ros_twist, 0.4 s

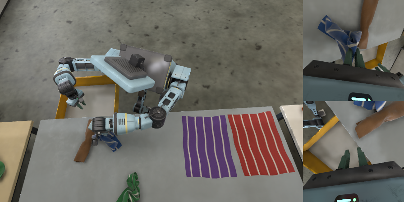R 427 -343 968, 9 11 -99, 100 -3 9, 24. L 555 -131 996, 0 -35 -94, 0 -94 35, 9. Base. Camera 707 327 2000, -41 -20 -89, -34 94 -5

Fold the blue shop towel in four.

right_twist: {linear: {x: 0.000, y: 0.000, z: 0.000}, angular: {x: 0.00, y: 0.00, z: 0.00}}
right_gripper: {position: 0.024}
left_twist: {linear: {x: 0.000, y: 0.114, z: -0.069}, angular: {x: -0.04, y: -0.01, z: 0.00}}
left_gripper: {position: 0.005}
cmd_vel: {linear: {x: 0.000, y: 0.000}, angular: {z: 0.000}}
